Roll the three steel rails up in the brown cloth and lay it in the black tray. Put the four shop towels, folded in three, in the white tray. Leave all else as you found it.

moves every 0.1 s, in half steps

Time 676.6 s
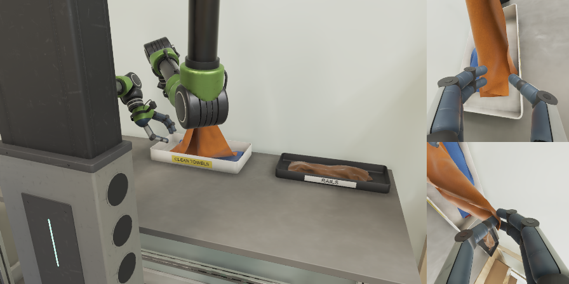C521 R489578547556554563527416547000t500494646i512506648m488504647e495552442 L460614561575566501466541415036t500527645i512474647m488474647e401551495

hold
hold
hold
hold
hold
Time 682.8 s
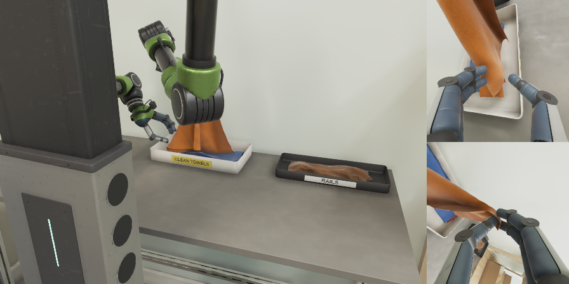C521 R489562552560543568522410538000t500494646i512506648m488504647e493551447 L460614561575566501466541415036t500527645i512474647m488474647e401551495

hold
hold
hold
hold
hold
hold
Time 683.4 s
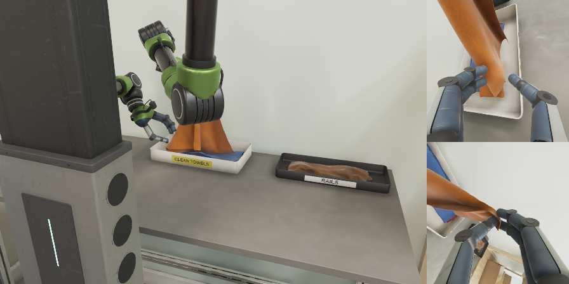C521 R489562552560543568522410538000t500494646i512506648m488504647e493551447 L460614561575566501466541415036t500527645i512474647m488474647e401551495

hold
hold
hold
hold
hold
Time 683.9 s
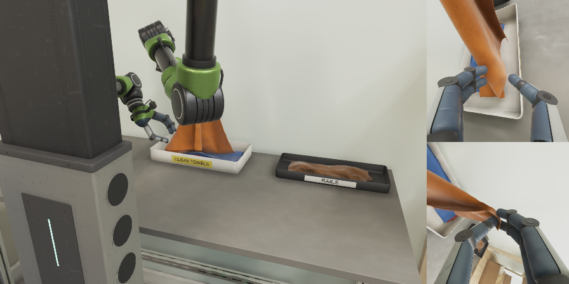C521 R489562552560543568522410538000t500494646i512506648m488504647e493551447 L460614562575566501466541415036t500527645i512474647m488474647e401551495

hold
hold
hold
hold
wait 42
R498494496 L494494491495494497500
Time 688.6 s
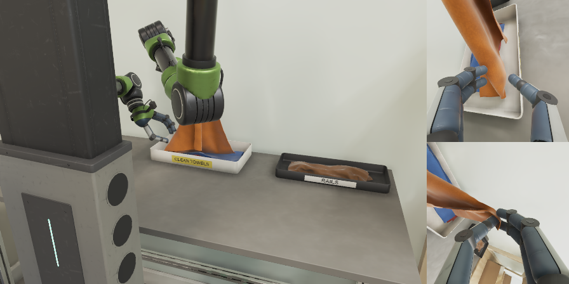C521 R489562552560543568522410538000t500494646i512506648m488504647e493551447 L460614561575566501466541415036t500527645i512474647m488474647e401551495

R497488493503500499500 L490490483493488493500
R494482491504500498500 L484488474488482489500
R492480487504500498500 L481486467486478485500
R490478486507500497500 L480486462484474484500
R490478483507500497500 L482484459484472481500t500501500i500499500m500499500
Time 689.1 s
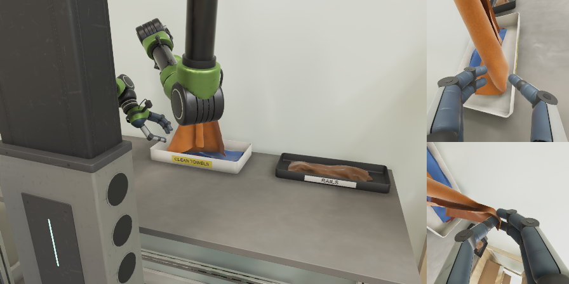C521 R487559551560541569521409536000t500494646i512506648m488504647e493551446 L457612557579561505478536409036t500527645i512474647m488474647e399552488

R488480482508500496500 L483486454482470480500
R485484480508500496500 L484488453482468480500
R484488477 L485490451480468479500
R483490476507500497500 L488492450480466479500t500501500
R481490475507500497500 L493494447479466478500
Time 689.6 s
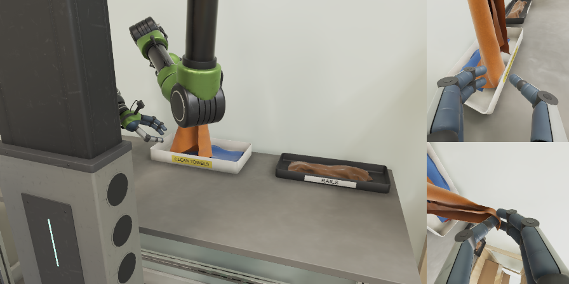C521 R485556548561536570519407532000t500494646i512506648m488504647e493552444 L454610549585551515502526403038t500528645i512473647m488473647e396552475

R479492474508500496500 L499494446479466478500
R479494471 L502494445480468479500
R479494471505500496500 L506496446480470479500i500499500m500499500
R479494471505500496500 L509496448481470482500
R479496471505500496500 L511498449483472483500
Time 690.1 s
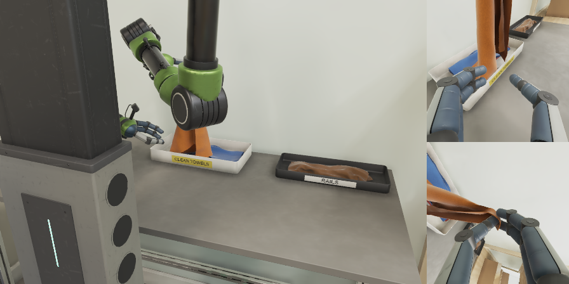C521 R481555543562532572517405528000t500494646i512506648m488504647e494552441 L454609539586542527525511404039t500529645i512472647m488472647e395551461

R481498472505500496500 L513498453484474484500
R484498474 L512498458487478486500
R488498482 L509498470491484489500
hold
L501500491
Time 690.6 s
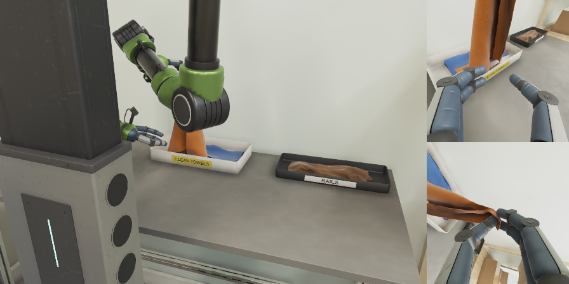C521 R478555539562530572515405526000t500494646i512506648m488504647e495552439 L456608533585538535538501408039t500529645i512472647m488472647e393549452

R499500497
L499500497500500500500
hold
hold
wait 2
L501500498
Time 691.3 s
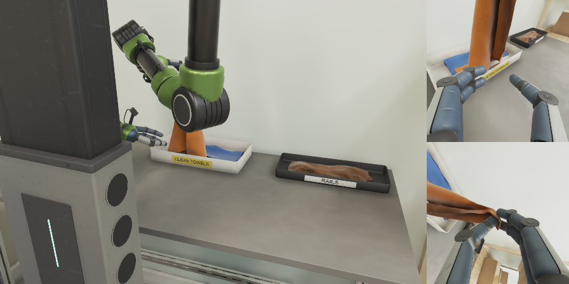C521 R477555539562530572515405526000t500494646i512506648m488504647e495552439 L456608532585538536539500408039t500529645i512472647m488472647e393549452

hold
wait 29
L502486501502502494500t500499500i500501500m500501500
L505474503505506489500t500499500
L507460507508508481500t500496499i500503499m500504499
L510452510509512477500t500497500i500503500m500503500
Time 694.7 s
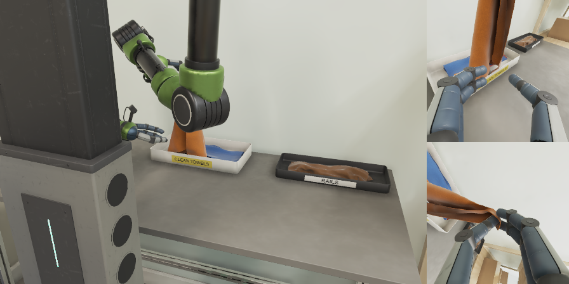C521 R477555539562530572515405526000t500494646i512506648m488504647e495552439 L457604533588532535536500407035t500526645i512474646m488474646e394549453

L514444512511512474500t500496499i500503499m500503499
L519438515511514471500t500498500i500502500m500502500
L521434515511514471500
L525432517509514470500t500495499i500504499m500505499
L526432518509514470500t500501500i500499500m500499500
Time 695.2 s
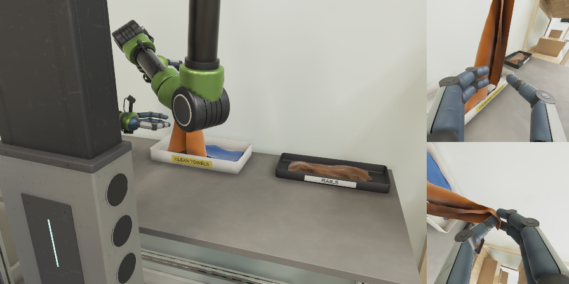C521 R477555539562530572515405526000t500494646i512506648m488504647e495552439 L461592536595512528528500404027t500522644i512477646m488478646e394551458

L528434519508514471500t500497500i500503500m500503500
L529438518507512473500t500499501i500501501m500501501
L527446517507512476500t500498500i500501500m500501500
L519462511t500492498i500506499m500506499
Lt500499500i500501500m500501500
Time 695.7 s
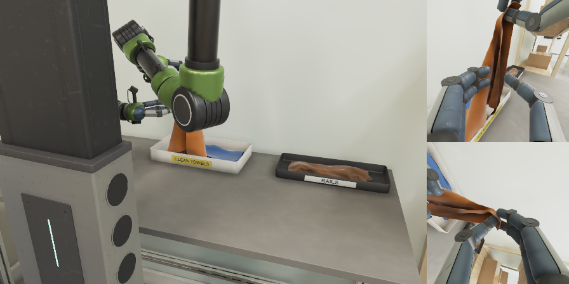C521 R477555539562530572515405526000t500494646i512506648m488504647e495552439 L466582540598496521521500402020t500518644i512481646m488481646e394552466

Lt500495499i500505499m500505499
Lt500504502i500499501m500498501
hold
Lt500504501
hold
Lt500499500i500501500m500501500
L506498499
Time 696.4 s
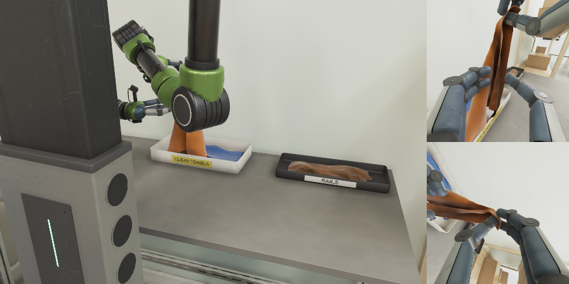C521 R477555539562530572515405526000t500494646i512506648m488504647e495552439 L466581540598495520520500402023t500521645i512480647m488480647e394552467

L510498500t500497500i500503500m500503500
L514498500t500496499i500503499m500503499
L519498501t500497500i500503500m500503500
L520498502t500498499
L523498502t500493498i500505499m500505499
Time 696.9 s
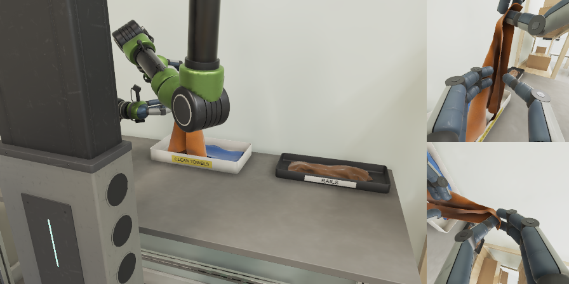C521 R477555539562530572515405526000t500494646i512506648m488504647e495552439 L469581540598495520520500402016t500517645i512484646m488484646e394552468

L524498504t500498500i500501500m500501500
L525498503t500494498i500505498m500505498
L525498503t500500501i500501500m500501500
L525498503t500503501i500499501m500500501
L525498503t500504502
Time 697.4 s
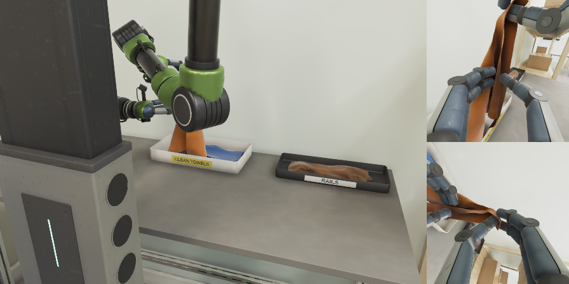C521 R477555539562530572515405526000t500494646i512506648m488504647e495552439 L474581542598495520520500402009t500513645i512487646m488487646e394552470

L525496503m500499501
L523496502
L519498501
L513498499
hold
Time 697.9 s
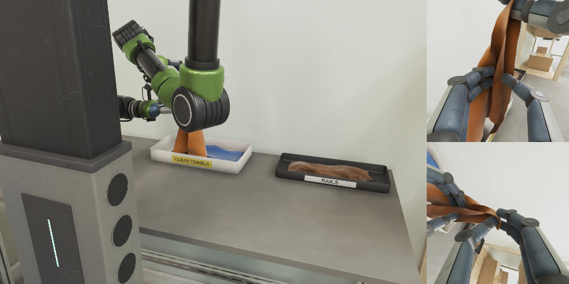C521 R478555539562530572515405526000t500494646i512506648m488504647e495552439 L478580543598495520520500402012t500515646i512486647m488486647e394552472

hold
hold
hold
hold
hold
L499498497t500501500i500499500m500499500
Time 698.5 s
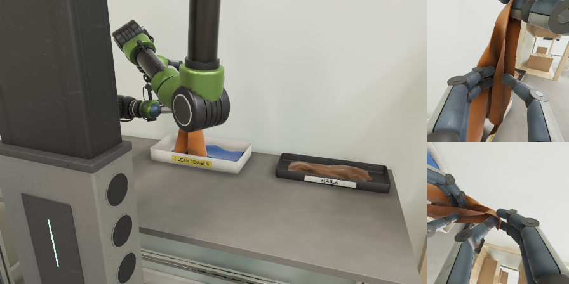C521 R478555539562530572515405526000t500494646i512506648m488504647e495552439 L478580543598495520520500402012t500515646i512486647m488486647e394552472

L499494497t500503500i500497500m500497500
L498490499
L498488499t500503500i500497500m500496500
L500488500t500503500i500497500
L500488500t500503500i500496500m500496500
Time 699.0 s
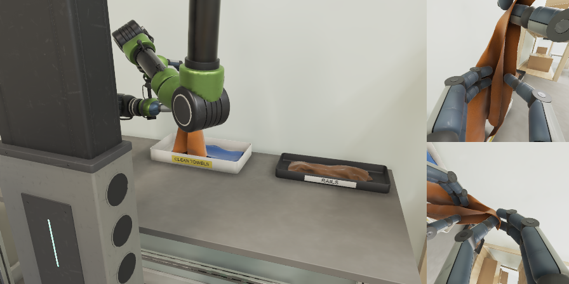C521 R477555539562530572515405526000t500494646i512506648m488504647e495552439 L478579543598495520520500402020t500519646i512482647m488482647e394552471

L500488500t500503500
L500488500t500503500i500497500m500497500
L498488499t500503500i500497500m500497500
L499488497i500498500m500498500
hold
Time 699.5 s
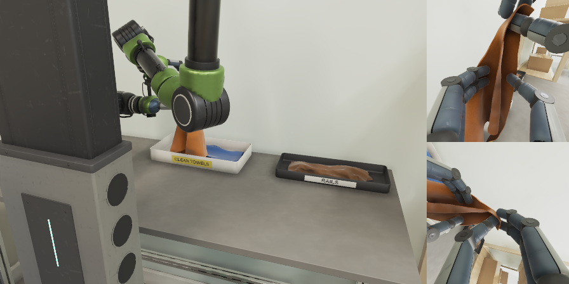C521 R477555539562530572515405526000t500494646i512506648m488504647e495552439 L478577543598495520520500402029t500524646i512478647m488478647e394552471

hold
hold
hold
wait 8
L500498500t500494500i500505500m500506500
L502498501
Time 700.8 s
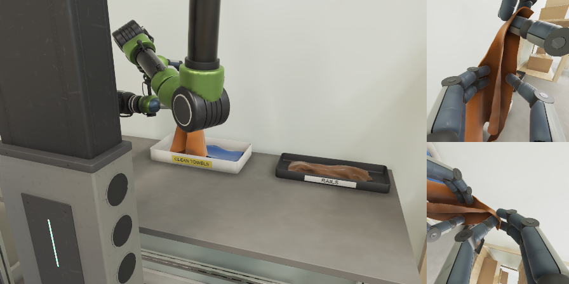C521 R478555539562530572515405526000t500494646i512506648m488504647e495552439 L478576543598495520520500402024t500521646i512480647m488480647e394552471

Lt500494500i500505500m500506500
Lt500494500i500505500m500506500
Lt500494500i500505500m500506500
Lt500494500i500505500m500506500
Lt500494500i500505500m500506500
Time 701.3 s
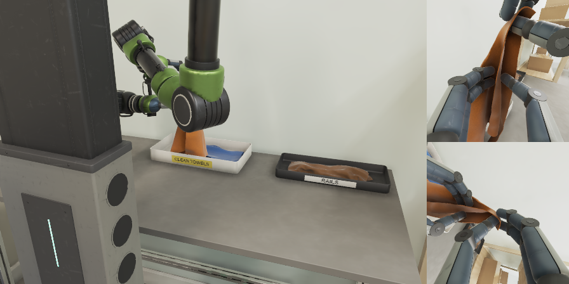C521 R477555539562530572515405526000t500494646i512506648m488504647e495552439 L478576543598495520520500402007t500512646i512487647m488489647e394552471

Lt500494500i500505500m500506500
Lt500494500i500505500m500506500
Lt500494500i500506500m500506500
Lt500494500i500506500m500506500
Li500506500m500506499
Lt500497498i500507499
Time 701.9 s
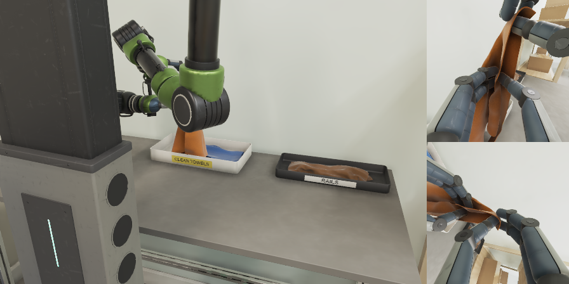C521 R477555539562530572515405526000t500494646i512506648m488504647e495552439 L478576543598495520520500402000t500506647i512493648m488494649e394552471

Lt500492496i500506497m500508496
Lt500486493i500510495m500512494
Lt500480490i500513493m500516492
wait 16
Lt500484492i500511495m500514494
Lt500487494i500509496m500511495
Lt500490496i500507497m500510496
Lt500491497i500506498m500508497
L499500497t500492497i500505498
L498506499t500493497i500505498m500507497
L497510498i500505498
L497514498t500494497i500504498
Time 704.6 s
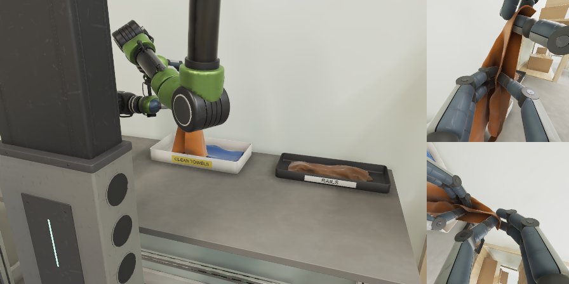C521 R477555539562530572515405526000t500494646i512506648m488504647e495552439 L478577544598495520520500402000t500505647i512494648m488495648e394552472

L495516497m500506497
L495516497t500494498
R499498497 L501496498m500506498
L502492497
hold
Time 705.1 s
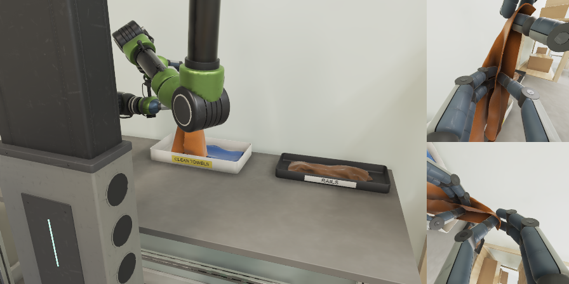C521 R478555539562530572515405526000t500494646i512506648m488504647e495552439 L478577544598495520520501402000t500506647i512493648m488495648e394552472

Rt500518491
hold
Lt500494497
hold
hold
hold
Li500505498
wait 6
Lt500497498i500503498m500503498
Lt500503498i500498498m500497498
